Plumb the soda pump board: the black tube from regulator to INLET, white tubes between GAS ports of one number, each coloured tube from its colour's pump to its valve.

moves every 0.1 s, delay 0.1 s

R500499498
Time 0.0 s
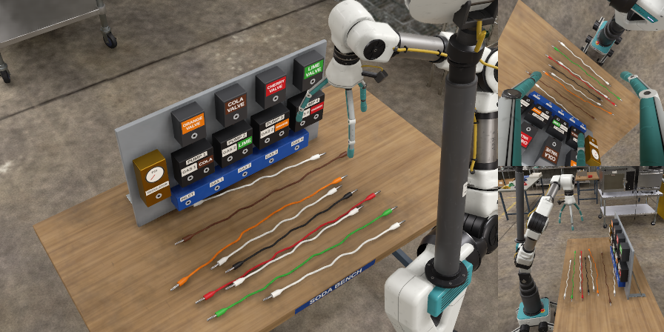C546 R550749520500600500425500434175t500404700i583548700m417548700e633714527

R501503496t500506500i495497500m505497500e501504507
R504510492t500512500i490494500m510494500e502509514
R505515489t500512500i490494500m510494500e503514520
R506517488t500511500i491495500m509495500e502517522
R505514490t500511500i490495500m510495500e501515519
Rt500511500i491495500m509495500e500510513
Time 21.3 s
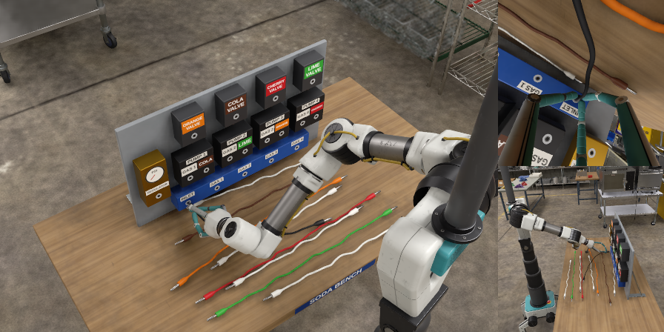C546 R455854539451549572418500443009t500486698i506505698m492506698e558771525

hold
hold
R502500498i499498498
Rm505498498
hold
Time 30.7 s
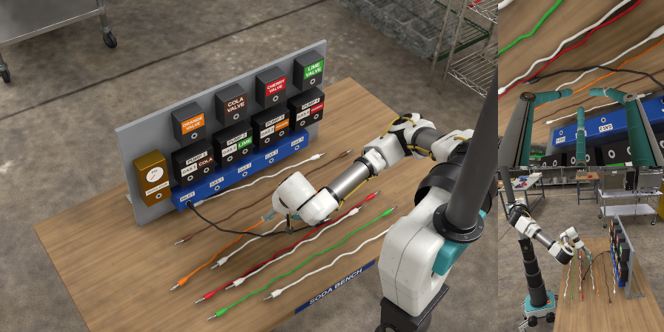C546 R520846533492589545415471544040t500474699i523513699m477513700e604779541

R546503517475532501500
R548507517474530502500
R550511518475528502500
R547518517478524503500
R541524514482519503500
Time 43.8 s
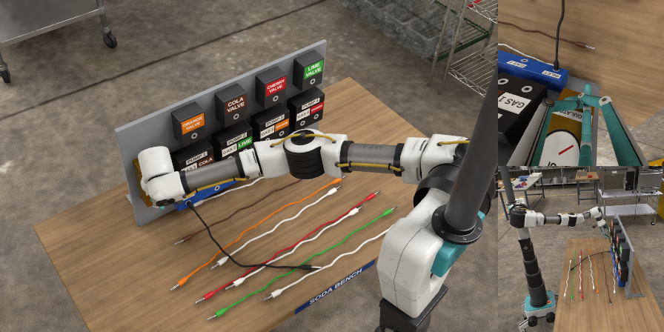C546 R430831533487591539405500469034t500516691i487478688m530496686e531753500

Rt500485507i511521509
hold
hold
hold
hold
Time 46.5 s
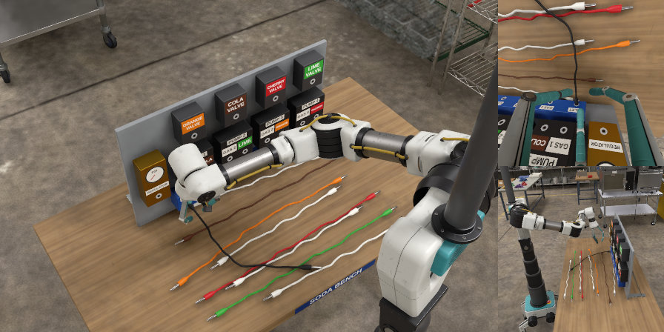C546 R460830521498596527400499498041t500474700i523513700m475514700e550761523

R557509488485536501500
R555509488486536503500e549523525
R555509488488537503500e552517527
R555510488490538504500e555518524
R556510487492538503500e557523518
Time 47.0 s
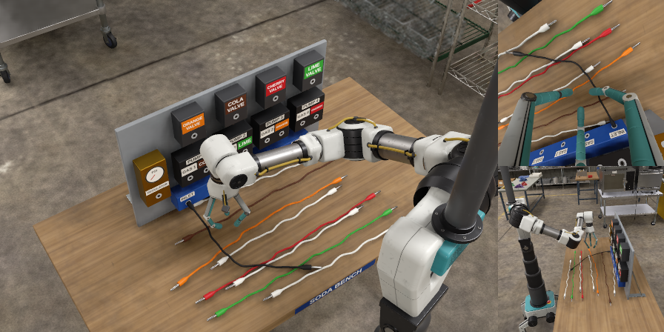C546 R482834515503600506411500545039t500474700i523513700m477513700e569772532

R557511486495539503500e558526511
R558511485497539502500
R559512484498539501500
R561514483499539500500e556514507
R563517483500539499500e555510507
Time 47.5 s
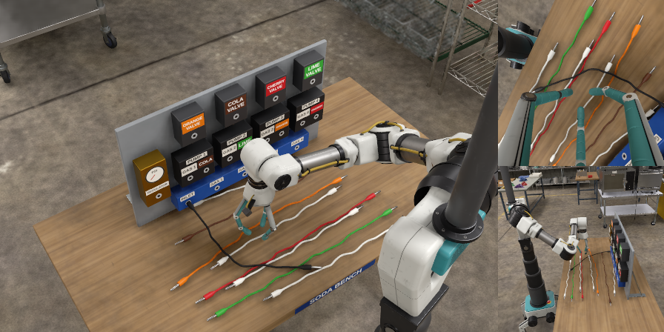C546 R504839509499600498446501584039t500474700i523513700m477513700e592782536

R565522482501538498500e556510503
R564526482501535497500
R556530484500528497500
R545532487500521497500
R530531491500513498500
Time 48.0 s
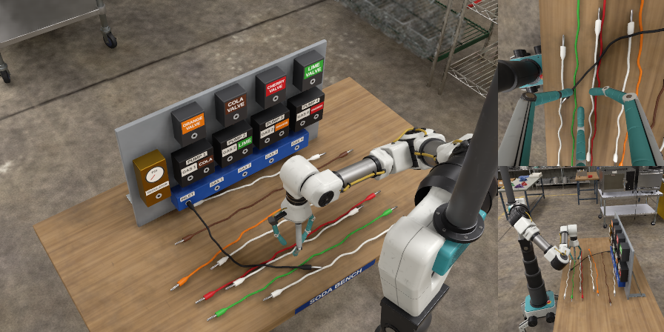C546 R529848502500600499492501600039t500474700i523513700m477513700e613787536

R518526494
R508517496
hold
hold
hold
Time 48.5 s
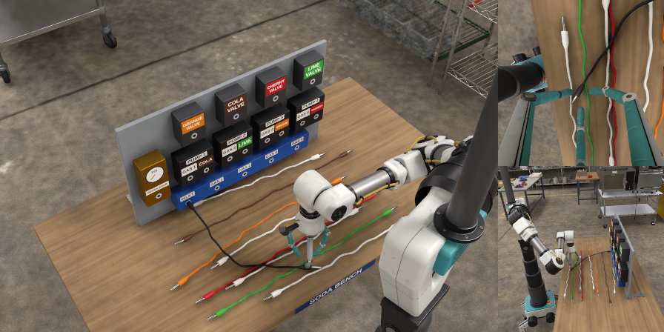C546 R537857499501600499503501600039t500474700i523513700m477513700e621791533

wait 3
R500499499
R500499500
hold
hold
R489501499t500506500i495497500m505497500
R478503499501501500500
R468504499501502501500t500506500i495497500m506497500
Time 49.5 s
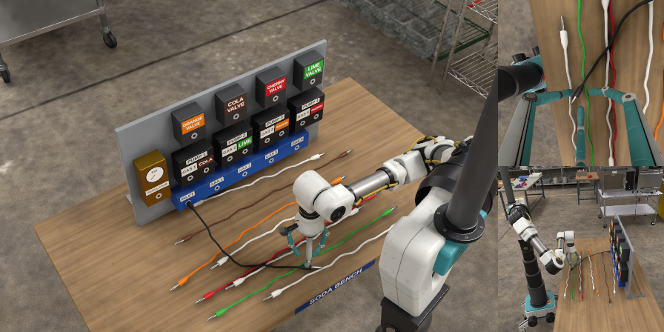C546 R535858500501600499503501600033t500478700i520511700m480511700e620791533

R465505500t500505498i493497498m507497498
R464505500501502501500t500514496i483491494m517491494
R466505500501502501500t500500501i499500500m499500500e472503495
R475507499t500495502i505503502m494503502e480502496
R486510499e491501498
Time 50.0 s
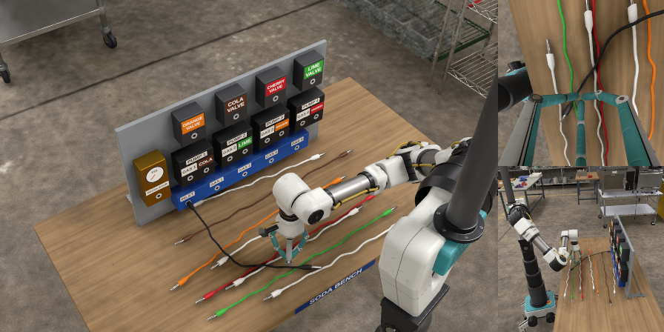C546 R522860501501600500506500600013t500486699i510506698m489506698e609793530

R495512499
R499515499
R500515499
R500514499
hold
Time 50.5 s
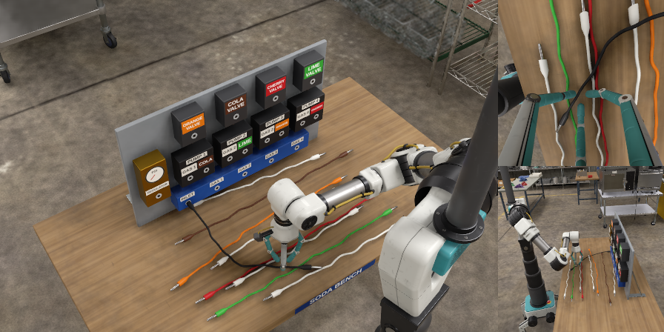C546 R520866501500600500506500600023t500482700i515509699m484509699e606795529

hold
hold
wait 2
Rt500505500i496498500m504498500
hold
Rt500505500i496498500m504498500
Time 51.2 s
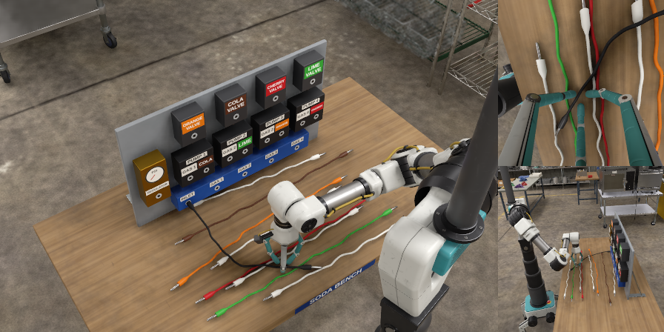C546 R520867501500600500506500600021t500483700i514508699m485509699e607795528

Rt500506500i496498500m504498500
Ri496498500m504498500
Rt500506500i496497500m504498500
Rt500507500i496497500m505497500
Rt500507499i495496499
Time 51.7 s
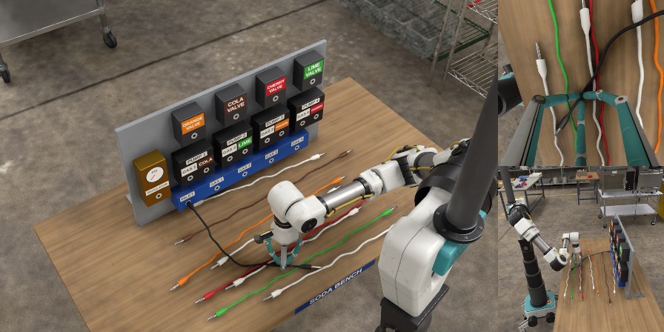C546 R520867501500600500506500600010t500490700i510506700m490506700e607795528

Rt500503499i494496499m506496499
Rt500503498i493495498m503497498
Rt500509497i493495497m508495497
Rt500516494i485491493m515491493
Rt500522492i477487489m523486490
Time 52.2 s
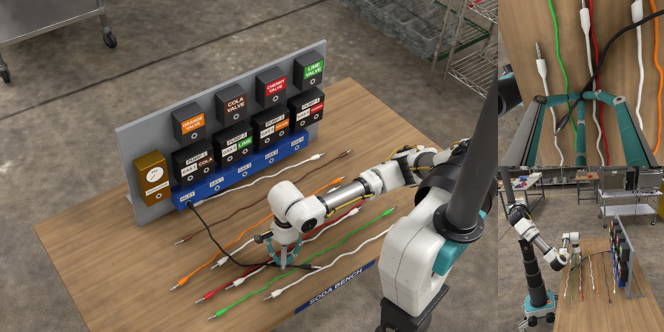C546 R520867501500600500506500600008t500491701i510505701m490506701e607795528

Rt500521491i476486488m524485489
R500497500m523486489
R501492502
R501487509500498500500
R502483517500494500500
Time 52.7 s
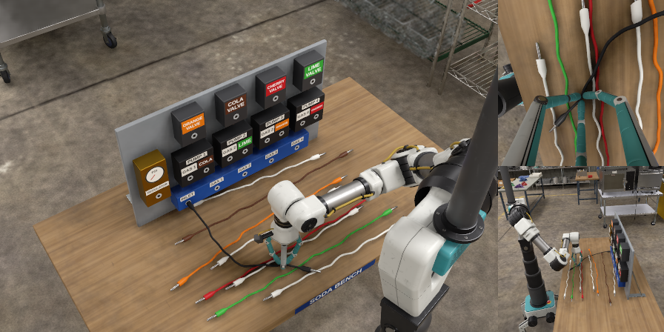C546 R520867501500600500506500600006t500493700i509506701m492506700e607795528

R504482527500488500500
R505482537500482500500
R506485544500476500500
R507490549500472500500
R507496550500470500500
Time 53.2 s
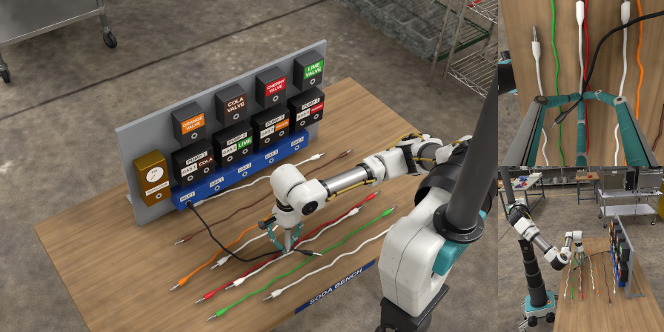C546 R521861512500600500490500599006t500493700i509506701m492506700e610789535

R507503548500472500500e513475519
R506510542500476500500
R504515534501482500500
R503517524501488500500
R502516514
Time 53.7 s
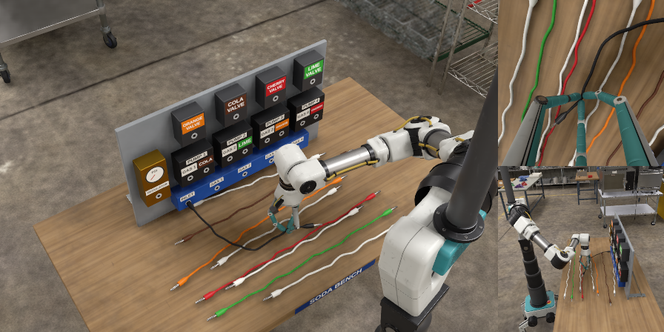C546 R524863530500600500456500590006t500493700i509506701m492506700e615780541

R501512507
hold
hold
hold
hold
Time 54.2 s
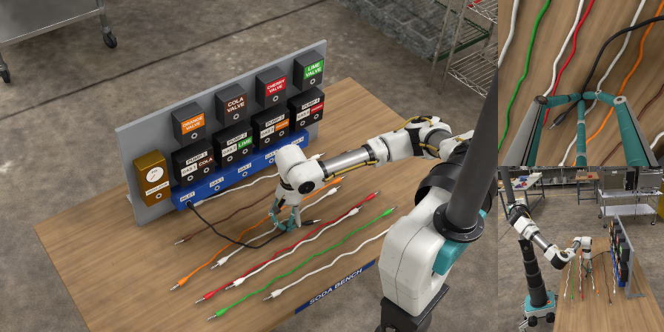C546 R525867534500600500451500587006t500493700i509506701m492506700e615780541

Ri477486489
Rt500510495i486491492m514491493
Rt500494498i501500497m498500498
Rt500482500i512507499m487507500
Rt500481501i515508501m485509501
Ri512507501
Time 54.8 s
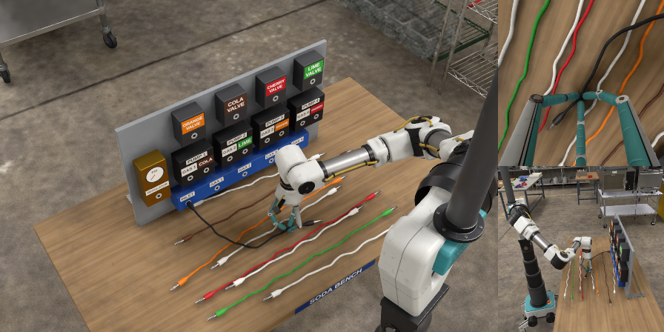C546 R525867534500600500451500587015t500485699i512507698m488507698e615780541

Rt500497500i504502500m496502500
hold
hold
R500495499
R500491499
R500485499
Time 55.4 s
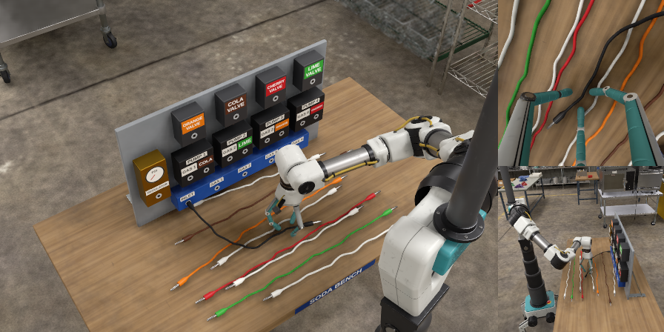C546 R525867534500600500451500587040t500473700i523513699m477513699e615780541

R501481499
R507480502
R515482507
R525486513
R532491516
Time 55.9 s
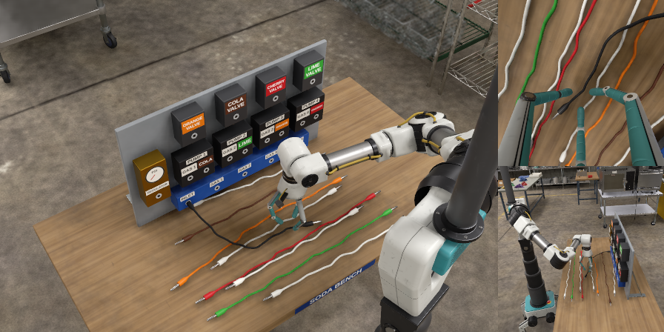C546 R527861535500600501451499587040t500473700i523513699m477513699e617778543

R534496517
R531500516
R521501510
R511501505
hold
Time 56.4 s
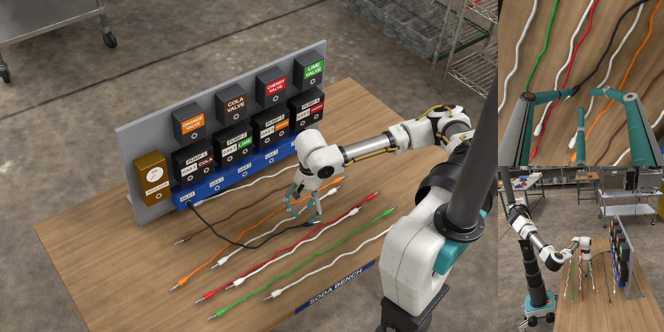C546 R539860541500600500451500587040t500473700i523513699m477513699e629774544

hold
hold
R502500497500507500500t500506500i496498500m504498500
R502502495500514500500e503500500
R503503493500519500500t500505500i496498500m504498500
R503504493500520500500t500503499m503499499
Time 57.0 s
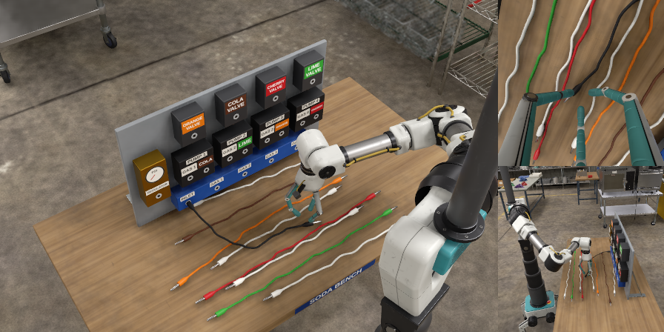C546 R540860541500600500456500590033t500478700i520512699m480511699e630774544

R503506494500516500500t500508497i491495497m509495497
R502509496t500502500i499499500m502499500
R501512497t500505499i493496498m507496498
R500515498t500496502i503502502m496502502
R500515499t500496501
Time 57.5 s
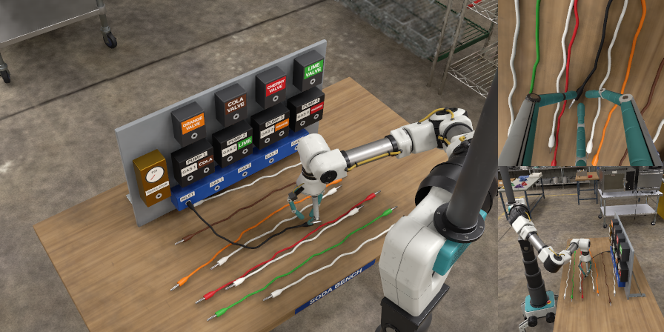C546 R541863540500600500473500596019t500484698i514508698m486508698e631775543

R500513499
R500509499i502501500
hold
hold
hold
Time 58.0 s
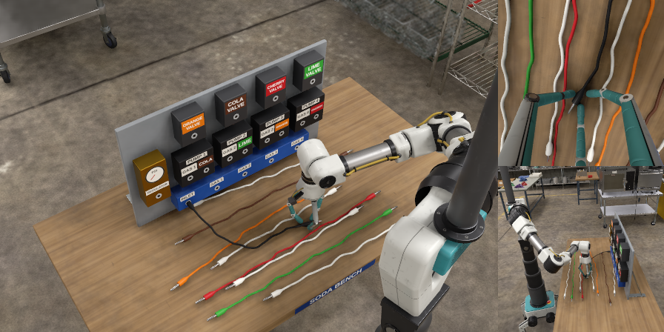C546 R540868540500600500474500596027t500480699i517510699m483510699e630777542

R500500498
R500499498
hold
hold
Rt500502500i498499500m502499500
Rt500505500i496498500m504498500
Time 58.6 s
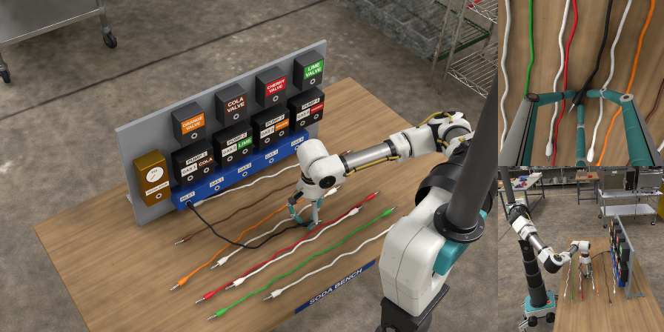C546 R540868539500600500474500596027t500480699i517510699m482510699e630777542

Rt500505500
Rt500505500i496498500m504498500
Rt500499500i497498500m500499500
Rt500502500i500499500m501499500
Rt500511496i489493495m512492495
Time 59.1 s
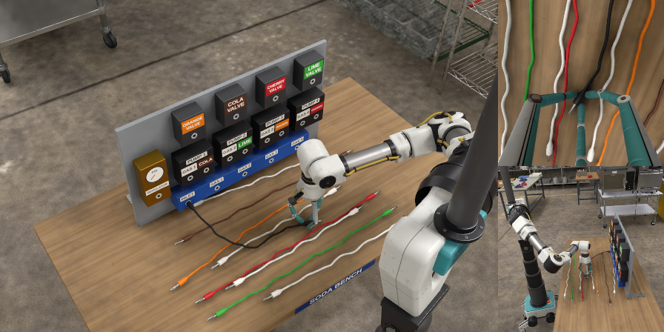C546 R540868539500600500474500596020t500484700i513508700m485509700e630777542

Rt500521492i479487490m523486490
R500498499t500526489i472482486m528482486
R497490498t500526489i478481488m519483490
R492482497i483480490m514483492
R480472493500498500500t500524490i485480490m513482492
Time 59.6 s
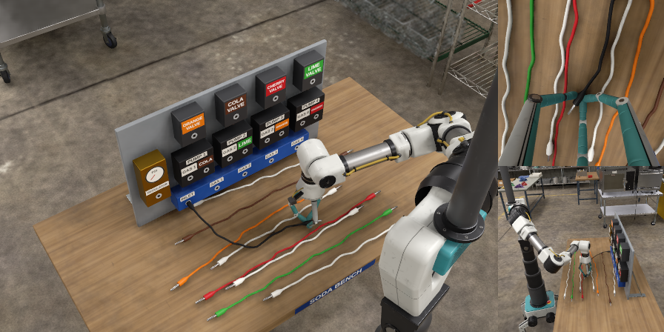C546 R540867539500600500474500596008t500486699i504508696m496507696e630777542

R466466488500494499500i485479490m513481492
R450463483501485498500
R439465478502475497500t500526490i487479491m512482492
R434468476502467497500e428494499
R435472476503463496500i488479491m511482492e427490497
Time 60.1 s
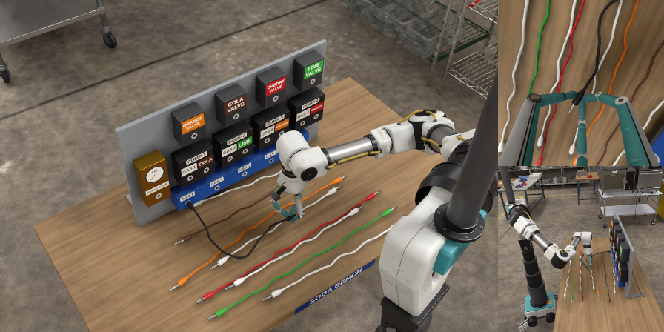C546 R524855535502600501458500591007t500485699i504506696m496506696e617777543

R438476477503461497500e431486495
R442479478503461497500t500527489i489478491m510482493
R445481480504461497500m509482494
R447482480504461498500
R449483481504461498500i490478492m507482494
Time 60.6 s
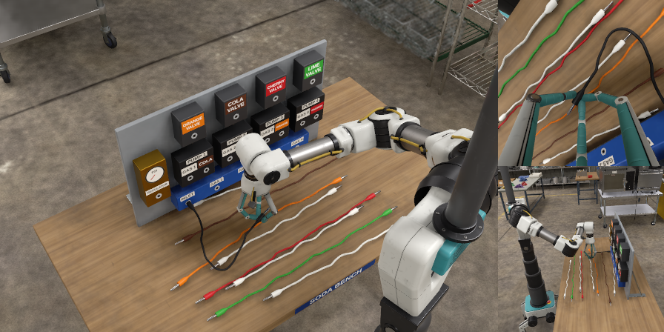C546 R500846528505600507418500557007t500484699i504505696m496505696e589773542

R449483481504460499500
R449484481504460499500i492478492m507482494
R449484481505460500500
R448484481505461500500t500529488i493478493m506482494
R447483482505461501500e459478481
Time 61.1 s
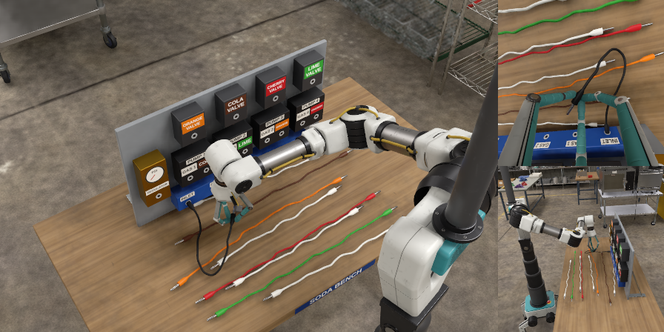C546 R480840522501599514400500507007t500483699i504504696m495504696e569766536

R444483483505460501500i494479493m505482495e461477479
R440484485504460502500e461477477
R435486490504462502500e460479471
R433488495504465503500e459481467
R439493503503472502500e463484465
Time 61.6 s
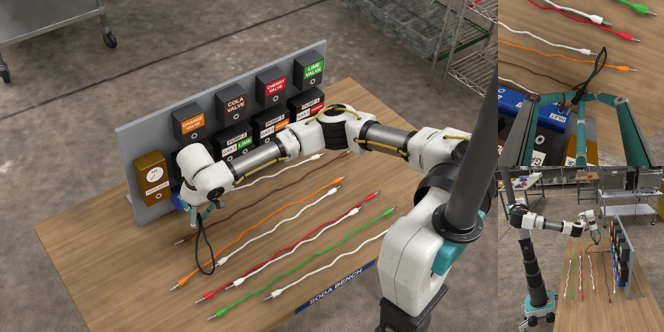C546 R456835517492598518410501456007t500482699i504504696m495503697e552757528

R449497510502479502500
R463500513
R476502513
R487502509
R495500504501499501500t500531488i494480494
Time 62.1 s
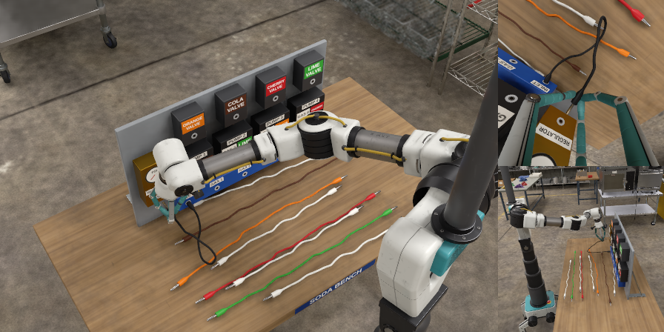C546 R438834522487598517423500436007t500482699i504504696m495503697e540753516

hold
R500499499
hold
hold
R497497501500503500500
R495495504499505500500
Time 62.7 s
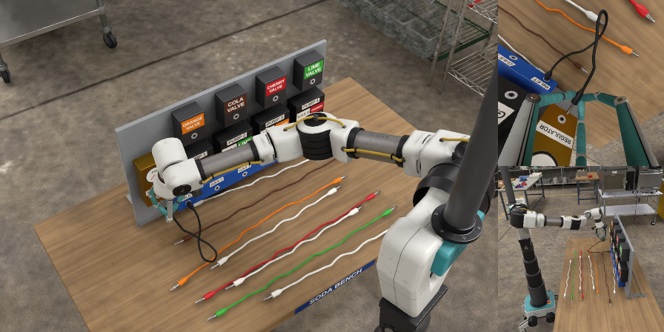C546 R437835523486597517423500436007t500483699i504504696m495504697e539753514

R494494506499505500500
R495496506
R495497506500502500500t500531487i495480494m505482495
R496498505
R496498504
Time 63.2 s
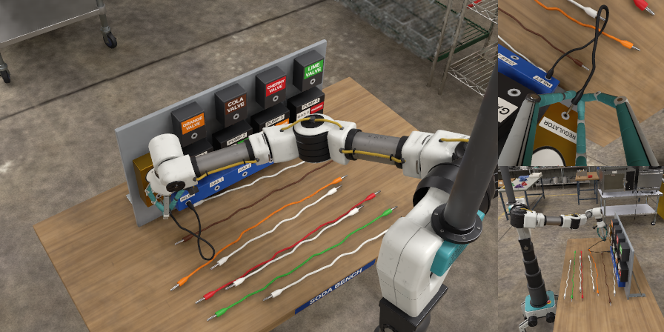C546 R435834525487598517420500440007t500483699i504504696m495504697e537752511

R497498503
R499496502501500501500
R500494499502500502500
R501493498503500502500
R501491498503500502500
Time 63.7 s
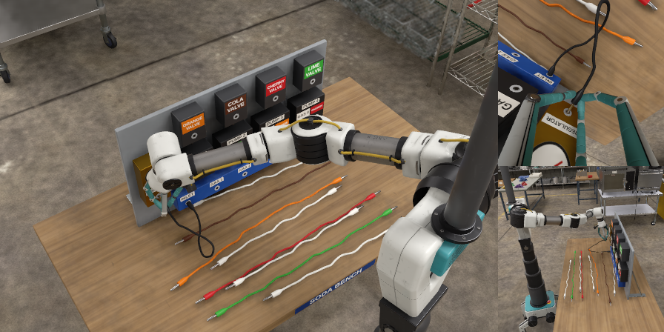C546 R434833527486597518420500440007t500483699i504504696m495504697e536751510

R500491499503500502500
R499490500503500502500
hold
hold
hold
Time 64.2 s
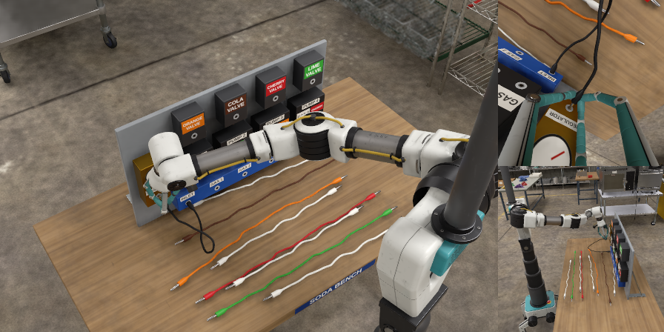C546 R434830527484596521420500440007t500483699i504504696m494503697e537751513

hold
R500499499t500544478i490477491m511479491
R499501500t500554469i476470481m525472481
R498501501t500550473i475468480m526470480
R497500503t500546476i476466480
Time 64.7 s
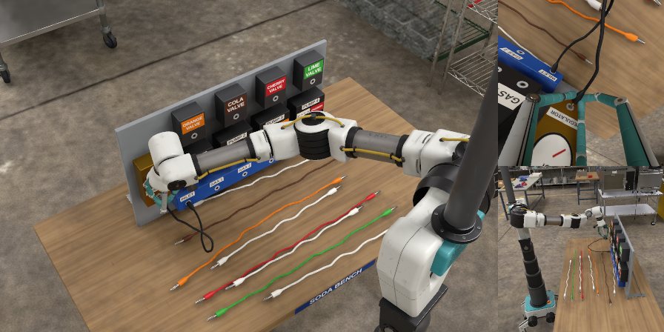C546 R434830528484596522420500440006t500485698i503505696m495504697e537751513

R496499505t500547475i477466480
R495498507501500501500
R494498509i478466481m524470481
R494498510
Ri478467481m522470481
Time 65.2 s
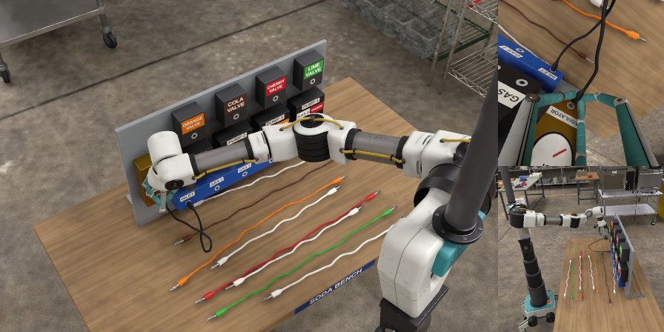C546 R433830529484596522420500440006t500483698i503504696m495503697e536750511

hold
Rt500545479i460476472m540477471
hold
hold
hold
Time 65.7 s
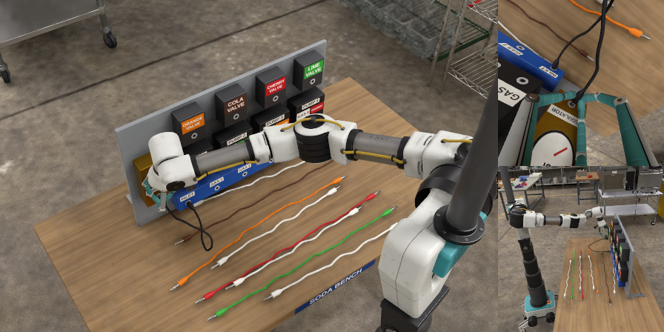C546 R432831530482596523420500440005t500483698i503505696m497504697e536751511

R499499503t500534486i470480481m531481480
R501499500t500512497i489493495m511493495
R503499498503501502500t500499500i500500501m499500500
R504500497508501506500t500499500i501500500m499500500e513504518
R506501493515501511500t500499499i500500499m499500499
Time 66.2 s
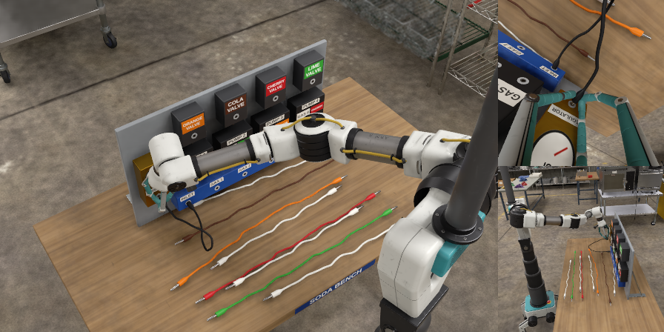C546 R432830530481595525420500440010t500481699i505506697m495505698e537751512

R509503490520501516500
R511505487526501520500
R513506485529502523500m501499500
R513508484532502525500i500498500
R513508485533502526500t500502500m503498499
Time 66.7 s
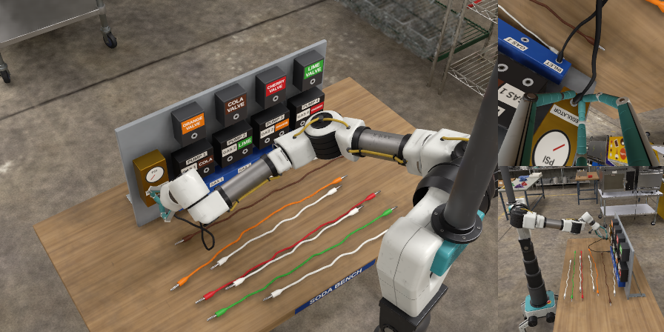C546 R434831529463576553419501442013t500481698i505508696m492507698e545757520

R512509486532501525500t500504501i500497500e502533481
R510508487530501523500t500504500m504496498
R508507490526501519500t500503500m505495498
R506505492521501515500i499498499m504494498
R504502495514501510500
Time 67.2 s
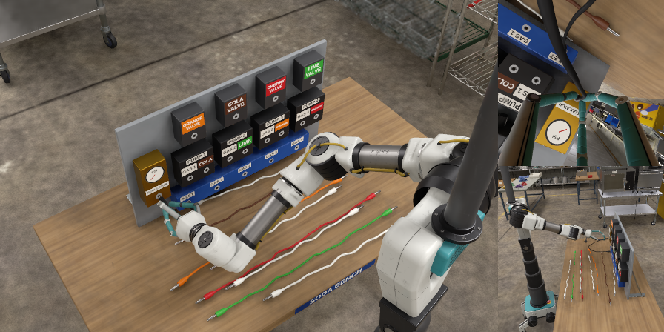C546 R437831526447535577417500444008t500486698i505505697m494507698e547770514

R502501496i499499499m504495498
hold
hold
R501499498501500500500i498500499
hold
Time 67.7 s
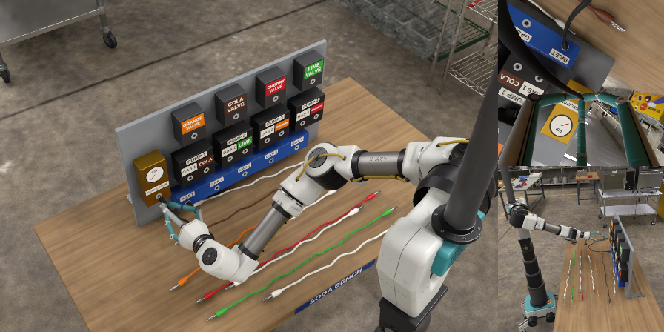C546 R437831525446524581417500444007t500486698i506505696m494505697e546774509

Rt500499502i504500503m497499502
R501499499t500501502i503499503m496501502
R500499500t500503501i501499503m496501502
Rt500505500i497498501
R499498501t500506500i496498500
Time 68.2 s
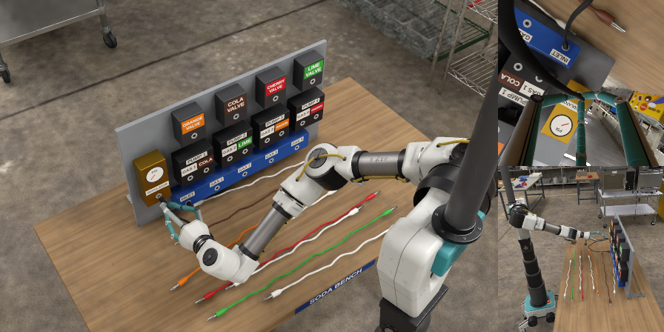C546 R437831526446524581417500444009t500488700i508504700m491506700e546774509

R499498500t500505500i495497500m499500500
R499498501t500501500i495497500
Rt500504499i496497498m504497499
Rt500511496i488493494m513493495
Rt500517493i481489490m520489491
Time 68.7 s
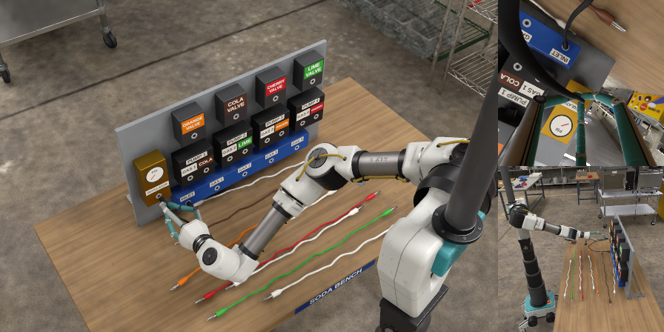C546 R437831526446524581417500444005t500491700i505503700m491505700e546774509

Rt500518493i478487489m521488490
Rt500518493
R499499500
Rt500520491i475485486m524485488
R498498501t500525489i470482483m529483485
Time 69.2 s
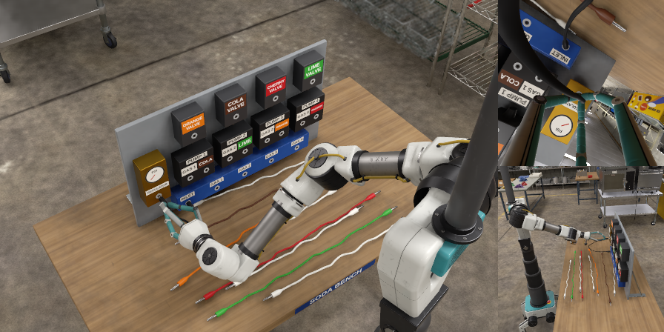C546 R437831526446524581417500444003t500492699i505503700m492505699e546774509

R497497503i469482483m530482485
R495496506t500525489
R493497510m530482484
R491497513i469482482
R489498517
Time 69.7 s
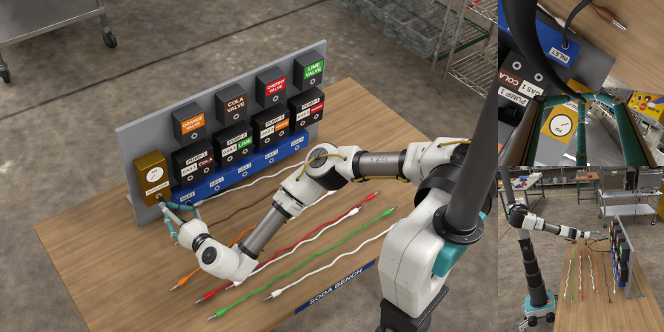C546 R437831526446524580417500444002t500492699i505503699m493505698e546774509

R487498520m529482485
R486498523
R486497523
hold
R492494509i469488485m514481490
